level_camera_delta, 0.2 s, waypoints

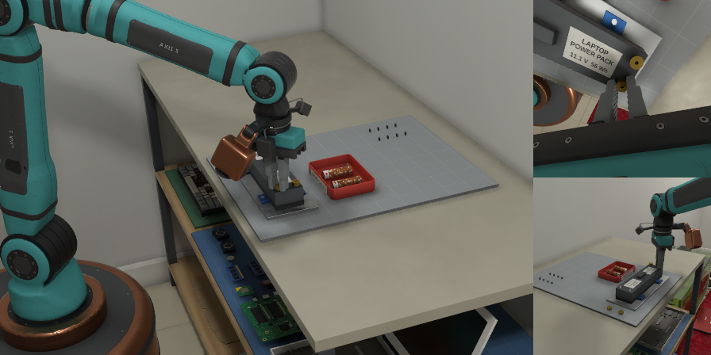R -33 826 1561, 0 100 0, 86 0 -51, 14. Camera 898, -3 46 89, 100 7 0

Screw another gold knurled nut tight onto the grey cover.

R500500500500511501486
